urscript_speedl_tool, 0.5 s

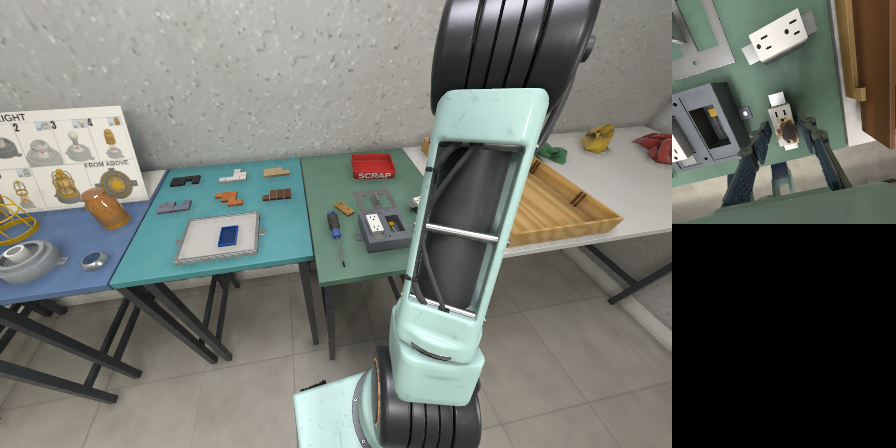R 284 499 489, 0 100 0, 99 0 17, 48. Base. Camera 549, 0 71 70, 100 0 0

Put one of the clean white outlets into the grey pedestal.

speedl(in_tool([0.004, 0.001, -0.026, 0.00, 0.00, 0.02]), a=5)
rq_move(167)
set_base([0.000, 0.000, 0.000])
